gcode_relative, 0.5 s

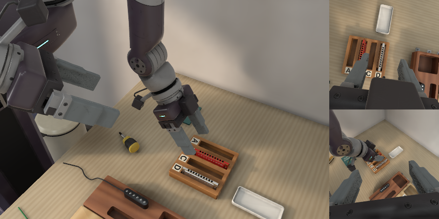R 377 -12 399, 49 61 -63, 82 -56 11, 94. L 468 167 170, 54 1 -84, 1 -100 0, 60. Base. Camera 634 -239 696, -37 61 -70, 86 52 -1

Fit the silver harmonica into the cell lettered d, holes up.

M2
